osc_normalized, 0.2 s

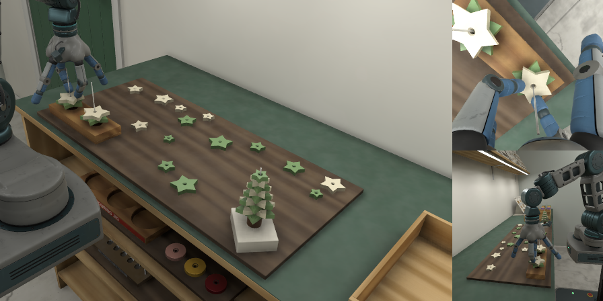R 358 329 89, 0 0 -100, 1 100 0, 21, tips 0 -19 158, 109 0 150, 0 22 158, -97 0 156. Base. Camera -202 -710 639, 64 54 -54, 67 -74 6

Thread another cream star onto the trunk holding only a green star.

[-0.001, 0.001, -0.010, 0.000, 0.000, 0.000, 0.92, 0.000, -0.023, 0.011, 0.016, 0.000, -0.012, 0.000, 0.025, 0.019, -0.022, 0.000, -0.013, 0.000, 0.000, 0.000]
